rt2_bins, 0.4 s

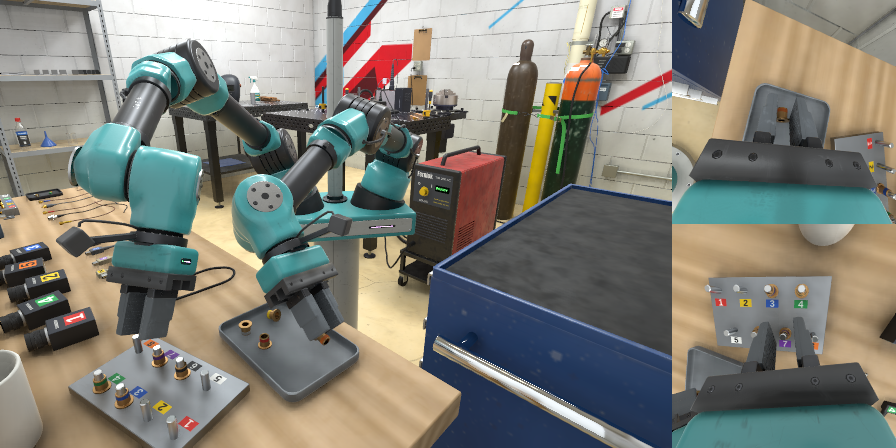R 824 -392 952, 47 -20 -86, -49 -87 -7, 25. L 835 -164 935, 63 39 -67, 62 -77 14, 19. Camera 1264 -221 1250, -92 16 -37, 17 99 0

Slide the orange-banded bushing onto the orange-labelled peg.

0 118 121 137 138 97 114 188 123 125 136 79 141 158 255
